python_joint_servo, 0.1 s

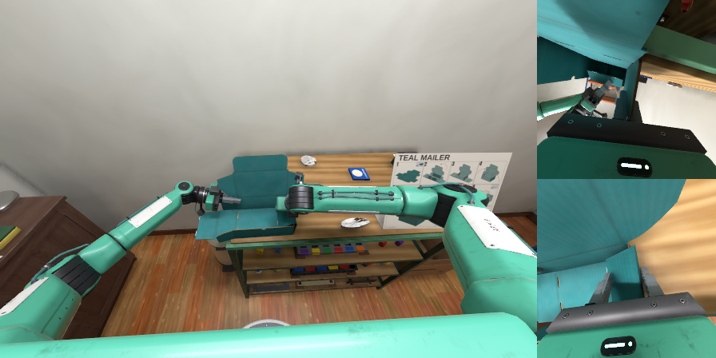R joints 68 37 -92 117 38 -77 87, 555 -97 78, 49 7 -87, 1 -100 -8, 54. L joints 39 37 -53 79 129 -59 97, 607 101 74, -2 -97 -25, 100 1 -9, 3. Torso joints 719. Base. Camera 136 -3 663, 71 -4 -71, -5 -100 0
right.servo_j([1.180, 0.643, -1.604, 2.041, 0.659, -1.342, 1.522])
right.gripper.move(0.054)
left.servo_j([0.679, 0.647, -0.925, 1.387, 2.249, -1.032, 1.687])
left.gripper.move(0.003)
torso.move(0.719)
base.move(0.000, 0.000, 0.000)

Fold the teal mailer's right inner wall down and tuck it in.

right.servo_j([1.179, 0.599, -1.638, 2.002, 0.641, -1.412, 1.504])
right.gripper.move(0.047)
left.servo_j([0.666, 0.647, -0.912, 1.392, 2.241, -1.030, 1.635])
left.gripper.move(0.000)
